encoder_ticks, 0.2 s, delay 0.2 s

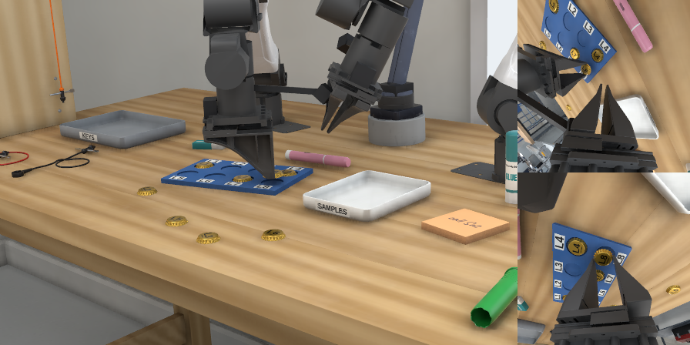R joints 48 42 69 70 91 85, 325 52 29, 0 -2 -100, 61 79 -2, 31. L joints 39 -26 139 38 90 90, 244 96 87, 38 -30 -88, -69 55 -48, 7. Camera 1079 1058 379, -57 -78 -27, -80 60 -7
2589,2521,2830,2850,3078,3018,31,2491,1752,3630,2484,3075,3076,7

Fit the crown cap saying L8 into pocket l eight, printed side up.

2584,2519,2860,2810,3050,3022,29,2491,1753,3630,2489,3075,3076,7
